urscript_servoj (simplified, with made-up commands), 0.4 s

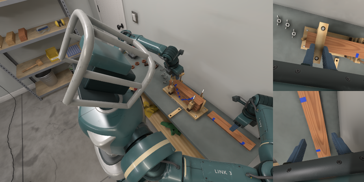R joints 94 46 -101 78 -85 83 -59, 545 -297 71, 0 0 -100, 100 0 0, 66. L joints 106 33 -95 109 -96 84 77, 474 96 174, 34 0 -94, 0 -100 0, 21. Torso joints 405. Base. Camera 6 -294 750, 27 59 -76, 84 -53 -11
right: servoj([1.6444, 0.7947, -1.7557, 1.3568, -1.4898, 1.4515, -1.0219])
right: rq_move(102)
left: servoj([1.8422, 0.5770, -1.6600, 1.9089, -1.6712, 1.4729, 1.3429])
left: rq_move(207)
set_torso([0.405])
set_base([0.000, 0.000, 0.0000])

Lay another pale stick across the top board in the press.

left: servoj([1.7631, 0.5805, -1.7110, 1.9404, -1.7781, 1.4089, 1.3913])
left: rq_move(255)
